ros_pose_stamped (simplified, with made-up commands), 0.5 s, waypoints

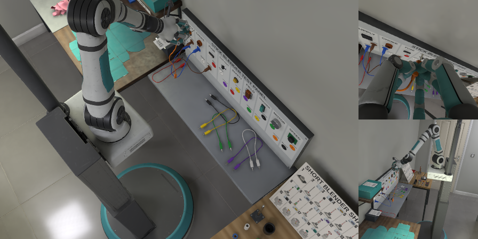R 568 156 502, 71 -24 -66, -50 -83 -24, 7, tips 0 -11 141, 7 -3 139, 5 8 140, -5 13 143, -12 -9 143. Base. Camera -69 -649 1692, 25 38 -89, 75 -66 -7
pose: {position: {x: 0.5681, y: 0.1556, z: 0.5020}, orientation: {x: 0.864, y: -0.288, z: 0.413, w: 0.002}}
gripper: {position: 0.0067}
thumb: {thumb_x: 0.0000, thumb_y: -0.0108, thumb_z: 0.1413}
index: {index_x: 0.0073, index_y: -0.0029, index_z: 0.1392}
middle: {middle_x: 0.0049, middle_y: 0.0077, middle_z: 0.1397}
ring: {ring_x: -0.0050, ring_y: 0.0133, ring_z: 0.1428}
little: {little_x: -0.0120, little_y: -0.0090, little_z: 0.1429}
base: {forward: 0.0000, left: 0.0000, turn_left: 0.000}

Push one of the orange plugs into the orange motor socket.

pose: {position: {x: 0.5537, y: 0.0425, z: 0.4973}, orientation: {x: 0.898, y: -0.207, z: 0.386, w: -0.036}}
gripper: {position: 0.0000}
thumb: {thumb_x: 0.0000, thumb_y: -0.0022, thumb_z: 0.1361}
index: {index_x: -0.0057, index_y: 0.0021, index_z: 0.1302}
middle: {middle_x: -0.0031, middle_y: -0.0043, middle_z: 0.1297}
ring: {ring_x: -0.0010, ring_y: -0.0087, ring_z: 0.1298}
little: {little_x: 0.0070, little_y: 0.0080, little_z: 0.1259}
base: {forward: 0.0000, left: 0.0001, turn_left: 0.000}
